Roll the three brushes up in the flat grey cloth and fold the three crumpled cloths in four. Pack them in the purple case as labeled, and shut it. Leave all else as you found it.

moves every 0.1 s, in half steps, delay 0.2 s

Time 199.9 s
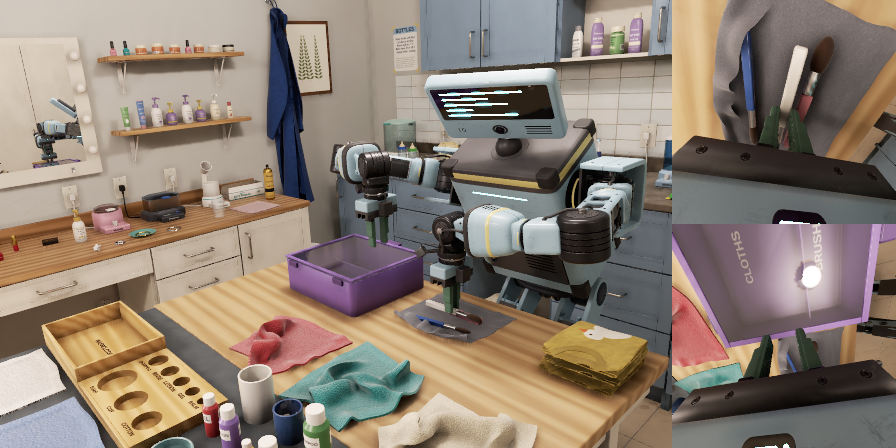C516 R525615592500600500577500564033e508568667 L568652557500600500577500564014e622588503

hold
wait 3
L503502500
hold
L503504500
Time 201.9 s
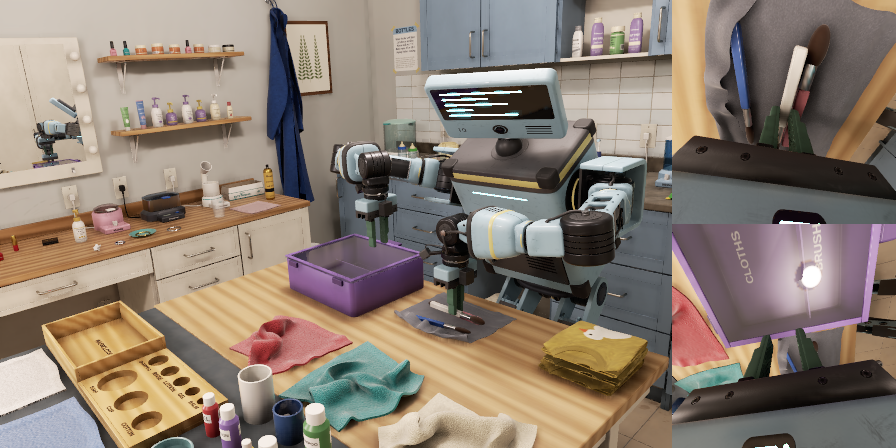C516 R525615592500600500577500564033e508568667 L569653557500600500578500562014e624589502

L500504500
hold
L500502500
L500500500
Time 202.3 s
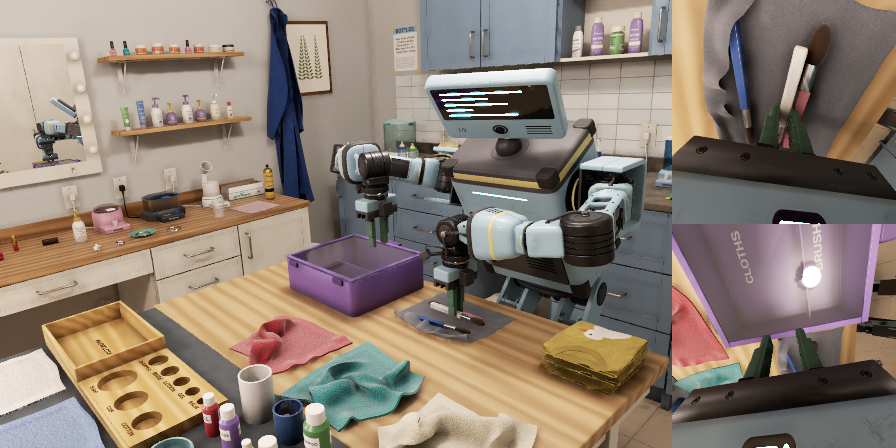C516 R525615592500600500577500564033e508568667 L569654557500600500578500562014e623590502

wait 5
L500498500
L500498500500502500510
L500498500500502500507
hold
hold
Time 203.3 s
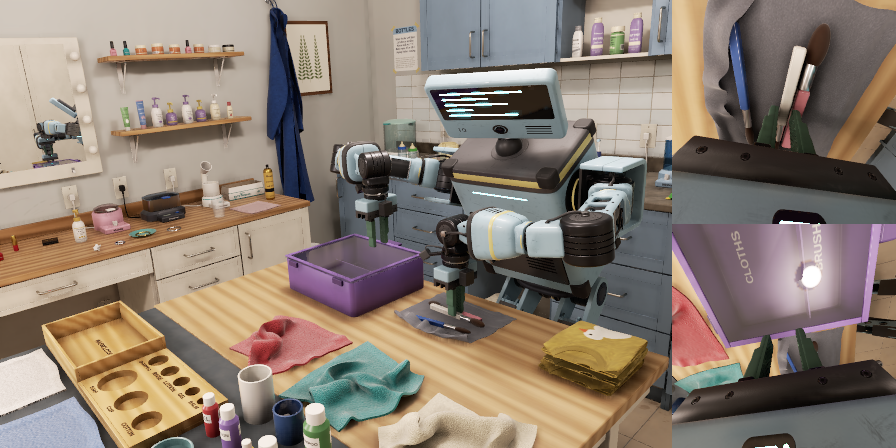C516 R525615592500600500577500564033e508568667 L569654557500600500579500562023e623590502

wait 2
L500492500
L500484500500498500504
L494480498500496500500
L488480493500494500500
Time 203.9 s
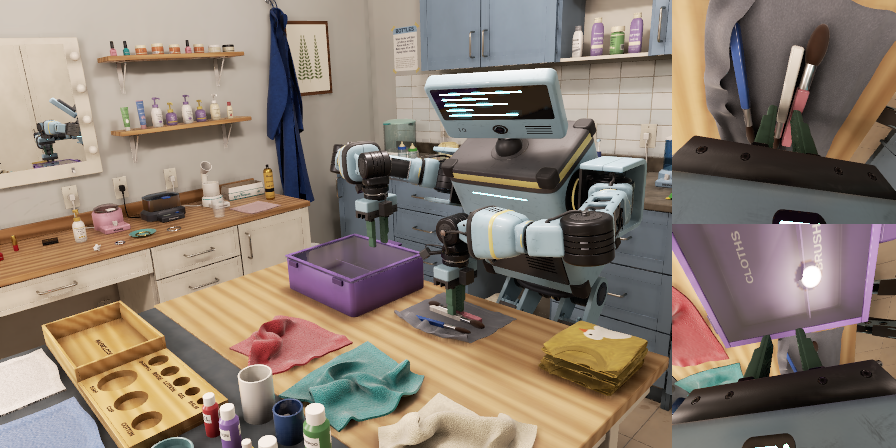C516 R525615592500600500577500564033e508568667 L569652557500600500579500562021e624589502

L479486488500490500500
L471492485500486500500
L467498484500484500500
L465498483500484500500
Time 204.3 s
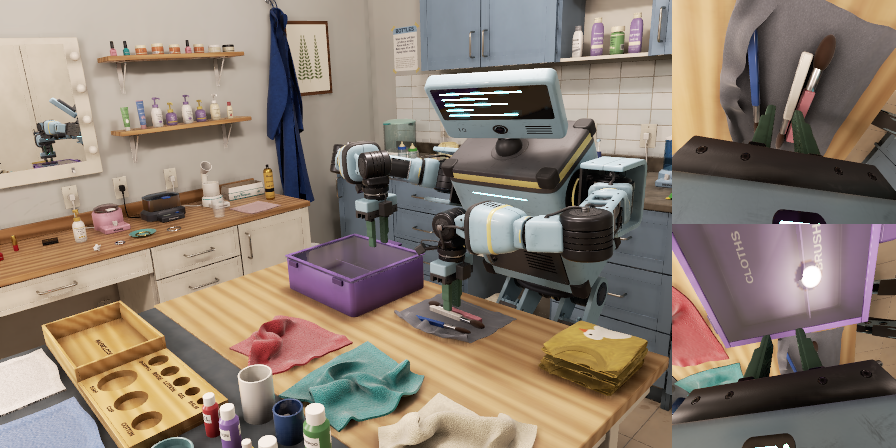C516 R525615592500600500577500564033e508568667 L566649555500600500575500566025e623588502

L468500483500484500500
L471502485500486500500
L482508491500490500500
L492514497
